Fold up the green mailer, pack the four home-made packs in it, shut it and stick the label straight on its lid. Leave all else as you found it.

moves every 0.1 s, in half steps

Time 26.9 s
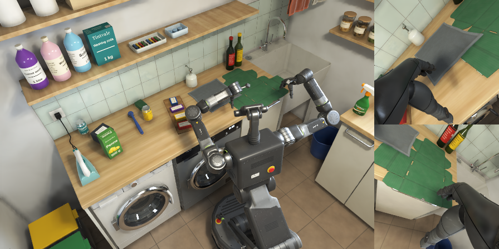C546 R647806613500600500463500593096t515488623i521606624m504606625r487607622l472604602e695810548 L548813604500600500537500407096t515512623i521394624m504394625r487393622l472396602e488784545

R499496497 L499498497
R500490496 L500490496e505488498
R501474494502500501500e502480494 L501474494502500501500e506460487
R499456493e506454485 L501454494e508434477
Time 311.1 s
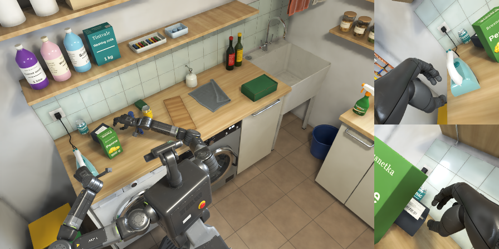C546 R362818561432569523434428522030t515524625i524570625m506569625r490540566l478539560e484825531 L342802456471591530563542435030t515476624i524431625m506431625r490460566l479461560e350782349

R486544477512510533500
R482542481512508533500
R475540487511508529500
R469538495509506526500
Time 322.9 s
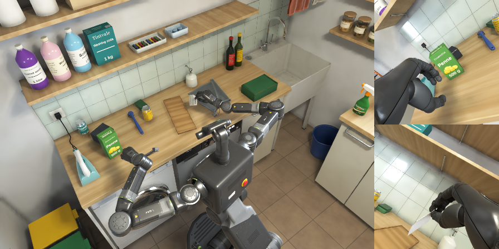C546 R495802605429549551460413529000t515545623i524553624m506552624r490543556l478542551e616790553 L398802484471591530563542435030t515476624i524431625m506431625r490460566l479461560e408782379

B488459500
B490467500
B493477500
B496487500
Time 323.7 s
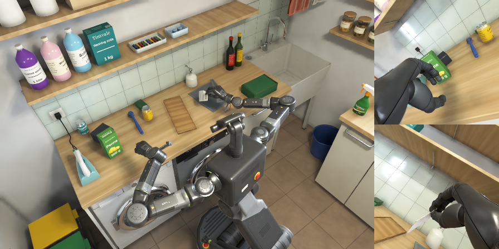C546 R515801615430550552460413529000t515545623i523553625m506552624r490543556l478542551e634790562 L416803496472591531563542434030t515476624i524431625m506431625r490460566l479461560e425782390

B494463482
B493454477
B492448474
B491444471
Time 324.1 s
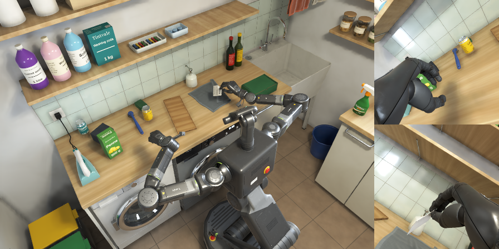C546 R539802627433550555462413532000t515545623i523553625m506552624r490543556l478542551e657790566 L433802513473591532559542431030t515476624i524431625m506431625r490460566l479461560e436782409

B490440469
B490439469
B490438468
B490438468
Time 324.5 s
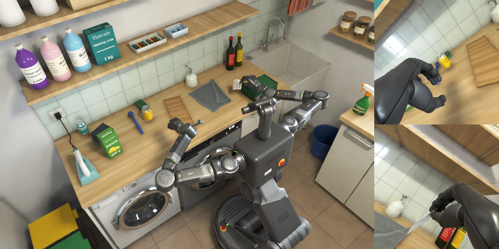C546 R576802640438550561465413535000t515545623i523553625m506552624r490543556l478542551e689790570 L460802537476591534552542426030t515476624i524431625m506431625r490460566l479461560e455782434

B491442470
B492447473
B492452475
B493460479
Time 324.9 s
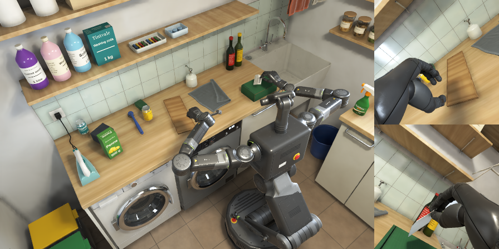C546 R617802652444550567469413538000t515545623i523553625m506552624r490543556l478542551e718790571 L492802560479591536545542421030t515476624i524431625m506431625r490460566l479461560e473782454

B495468484
B497477489
B498487493
Ri499493497m500496498
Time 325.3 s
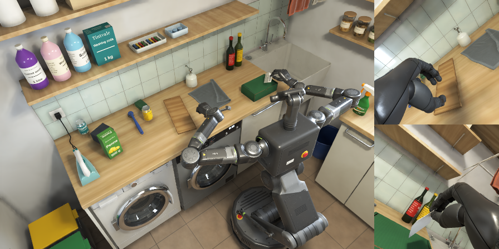C546 R633802655447549569470413539000t515545623i523553625m506552624r490543556l478542551e731790570 L505802568481591537542542419030t515476624i524431625m506431625r490460566l479461560e482782463

hold
hold
hold
hold
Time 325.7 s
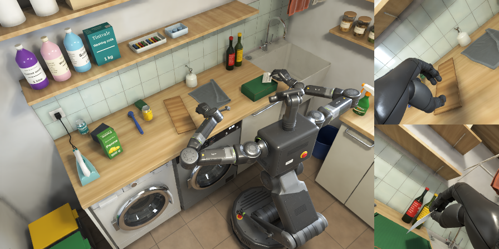C546 R632802654447549569470413539000t515545623i524552625m506553624r490543556l478542551e731790570 L504802567481591537542542419030t515476624i524431625m506431625r490460566l479461560e482782463

hold
hold
hold
hold
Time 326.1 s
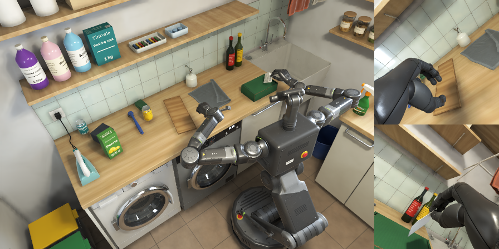C546 R633802655447549569470413539000t515545623i524552625m506553624r490543556l478542551e731790570 L505802568481591537542542419030t515476624i524431625m506431625r490460566l479461560e482782463

R493500506493508512500
R489500510485516524500
R484502513482520531500
R483502514482520531500
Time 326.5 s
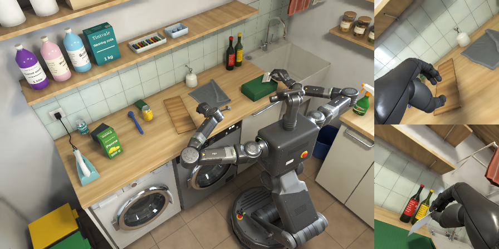C546 R631802656446548570486413548000t515545623i524552625m506553624r490543556l478542551e728790574 L504802568481591537542542419030t515476624i524431625m506431625r490460566l479461560e482782463

R483502514480520531500
R483500514480520531500
R485500513483520530500
R485500513483522530500
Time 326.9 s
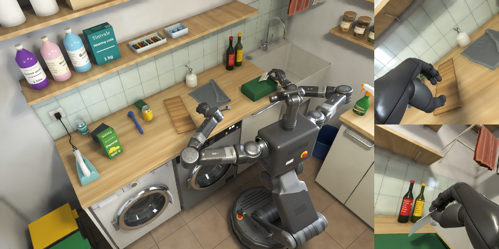C546 R628803660446545571511420559000t515545623i524552625m506553624r490543556l478542551e723790581 L504802568481591537542542419030t515476624i524431625m506431625r490460566l479461560e482782463

R484500513482522531500
R483500514480520531500
R483500514480520531500t502509497e461494535
R485500513483520530500e459490534
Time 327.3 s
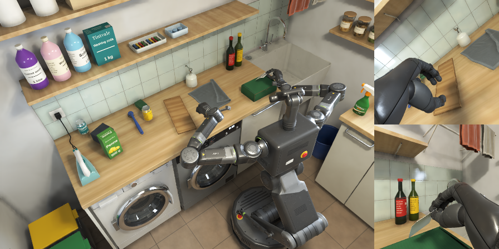C546 R625803663447543573536434566000t515544623i524552625m506553624r490543556l478542551e715790588 L504802568481591537542542419030t515476624i524431625m506431625r490460566l479461560e482782463

R485500513483520530500e458498532
R485500513484520528500e461502529
R491498507488514519500
hold
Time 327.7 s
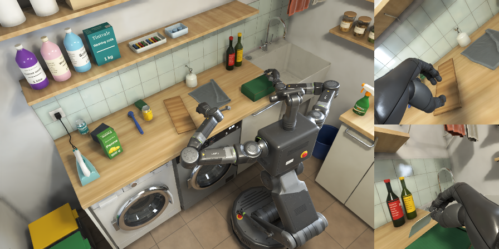C546 R622804665448542575555449566000t515545623i524552625m506553624r490543556l478542551e708790593 L504802568481591537542542419030t515476624i524431625m506431625r490460566l479461560e482782463

R501496498499500502500
hold
hold
R499516502
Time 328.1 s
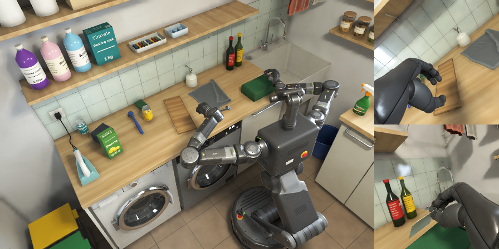C546 R622803665448541575556450566000t515545623i524552625m506553624r490543556l478542551e708790593 L504802568481591537542542419030t515476624i524431625m506431625r490460566l479461560e482782463

R498534506501502498500
R497544507
R498538506
R501530503
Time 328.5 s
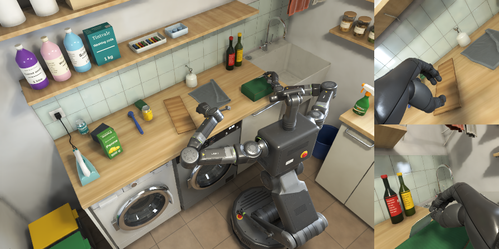C546 R622811667449542575556449566000t515545623i524552625m506553624r490543556l478542551e707793594 L504802568481591537542542419030t515476624i524431625m506431625r490460566l479461560e482782463

R503522497499500497500
R506518492493500495500
R507518488490500493500
R507516488486500492500
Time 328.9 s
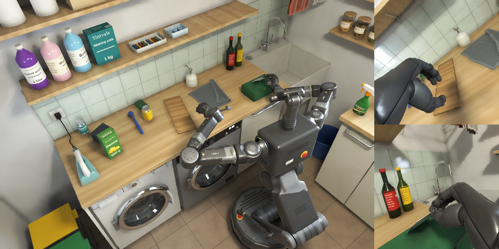C546 R623816665450546574555450568000t515545623i524552625m506553624r490543556l478542551e707794594 L504802568481591537542542419030t515476624i524431625m506431625r490460566l479461560e482782463

R507518490485500489500e505486498
R505516493483500488500
R502518494481500488500
R502518496481500488500
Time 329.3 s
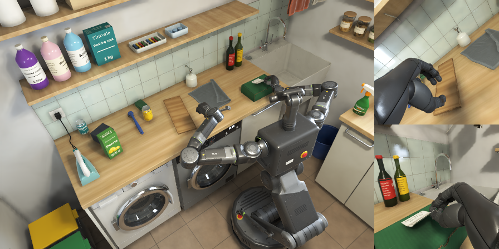C546 R624820664454558568551455573000t515545623i524552625m506553624r490543556l478542551e708791594 L504802568481591537542542419030t515476624i524431625m506431625r490460566l479461560e482782463

R502516496483500488500
R501508498
R501502498
hold
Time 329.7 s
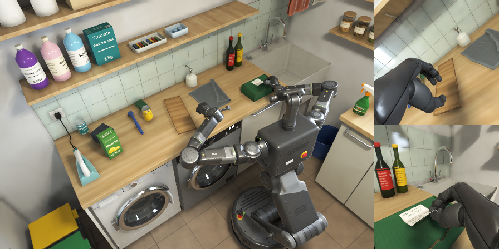C546 R624822663457565563549458576000t515545623i524552625m506553624r490543556l478542551e707791594 L504802568481591537542542419030t515476624i524431625m506431625r490460566l479461560e482782463

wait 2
Rt502506498i498494498
Rt501502499i499498499m500499499
Rt500499500i500501500m500501500
Rt500499500i500501500m500501500
Rt500498500i500502500m500502500
Rt500497500i500502500m500502500
Rt500491501i500506500m500506500r500499501l500499501
Rt499482501i501513500m500511501r500499502l501497503
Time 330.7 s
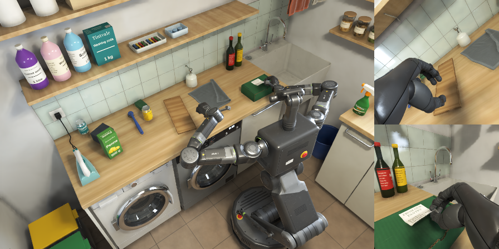C546 R624823663457565563549458576000t516543623i524556625m506556624r490543556l478542551e707791594 L504802568481591537542542419030t515476624i524431625m506431625r490460566l479461560e482782463

Rt499473501i500517500m500516501r500499505l500499504
Rt499465499i500518500m500518500r500499504l500499503
Rt498468499m500513500r500499507l500500505
Rt499491500r500499505
